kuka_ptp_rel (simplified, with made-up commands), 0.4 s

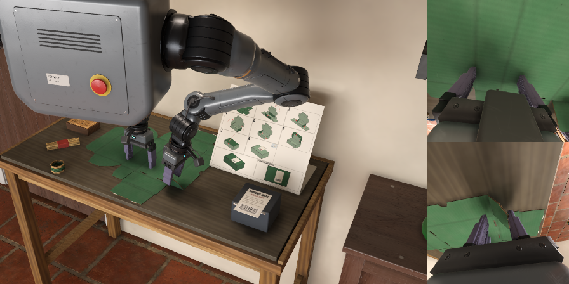R joints 55 35 -105 112 -47 -38 78, 287 -68 68, 8 23 -97, -96 29 -1, 44. L joints 61 20 -104 82 -61 -24 132, 403 91 30, 1 0 -100, -30 -95 0, 94. Torso joints 571. Base. Camera -844 -468 927, 83 19 -52, 24 -97 2

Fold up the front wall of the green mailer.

R: PTP_REL {A1 0.97, A2 0.52, A3 0.91, A4 -0.41, A5 -1.08, A6 1.59, A7 -0.09}
R: GRIP(44.2)
L: GRIP(94.0)
